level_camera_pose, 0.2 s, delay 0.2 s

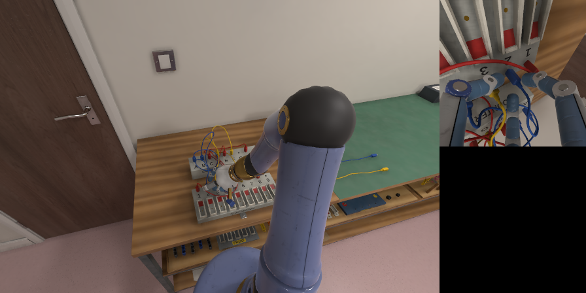R -34 640 451, -57 78 25, -73 -62 27, 27, tips 0 -21 147, 19 11 147, -18 11 146. Base. Head -15 44. Camera 1509, 0 69 72, 100 0 0
R491660363443578525427438527027t500500500i500500500m500500500 B500500500 E500500

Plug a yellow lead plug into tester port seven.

R493656362443578525427438527026
